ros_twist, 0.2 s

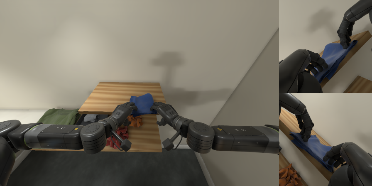R 408 -84 325, 52 28 -81, 72 38 59, 59, tips 15 10 125, 21 84 126, 4 84 125, -13 84 121, -28 85 109. L 408 38 325, 52 -27 -81, -71 38 -59, 59, tips 15 -10 124, 21 -84 126, 5 -84 125, -13 -84 122, -28 -86 110. Base. Head 0 35. Camera 79 0 708, 81 0 -58, 0 -100 0

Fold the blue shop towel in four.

right_twist: {linear: {x: 0.017, y: 0.009, z: 0.019}, angular: {x: 0.00, y: 0.00, z: 0.00}}
right_gripper: {position: 0.057}
right_thumb: {thumb_x: 0.000, thumb_y: 0.000, thumb_z: 0.000}
right_index: {index_x: 0.000, index_y: 0.000, index_z: 0.000}
right_middle: {middle_x: 0.000, middle_y: 0.000, middle_z: 0.000}
right_ring: {ring_x: 0.000, ring_y: 0.000, ring_z: 0.000}
right_little: {little_x: 0.000, little_y: 0.000, little_z: 0.000}
left_twist: {linear: {x: 0.012, y: -0.004, z: 0.020}, angular: {x: 0.00, y: 0.00, z: 0.00}}
left_gripper: {position: 0.058}
left_thumb: {thumb_x: 0.000, thumb_y: 0.000, thumb_z: 0.000}
left_index: {index_x: 0.000, index_y: 0.000, index_z: 0.000}
left_middle: {middle_x: -0.006, middle_y: 0.001, middle_z: 0.005}
left_ring: {ring_x: 0.000, ring_y: 0.000, ring_z: 0.000}
left_little: {little_x: 0.000, little_y: 0.000, little_z: 0.000}
cmd_vel: {linear: {x: 0.000, y: 0.000}, angular: {z: 0.00}}
head: {pan: 0.00, tilt: 0.00}
